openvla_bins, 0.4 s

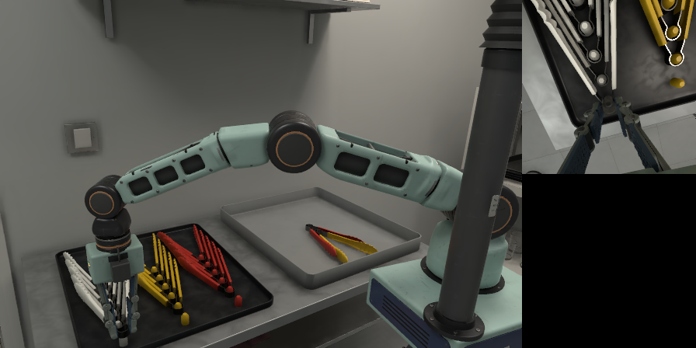R -285 308 836, -2 95 31, 86 -14 49, 25. Base. Camera 614, 3 -95 -31

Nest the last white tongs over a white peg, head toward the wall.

128 144 133 128 128 128 1 128 128 128
